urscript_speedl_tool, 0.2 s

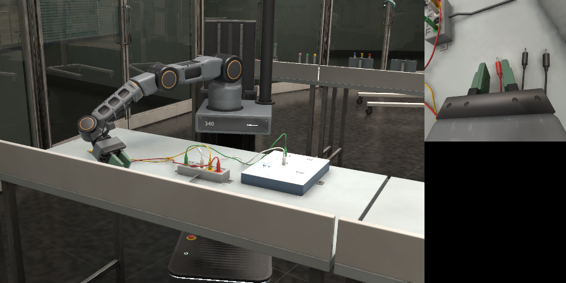R -289 557 1561, 69 50 -52, -60 0 -80, 26. Base. Camera 598, 0 29 96, 100 -1 0

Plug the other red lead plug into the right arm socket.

speedl(in_tool([0.004, 0.014, 0.029, -0.15, 0.00, 0.09]), a=5)
rq_move(184)
set_base([0.000, 0.000, 0.00])
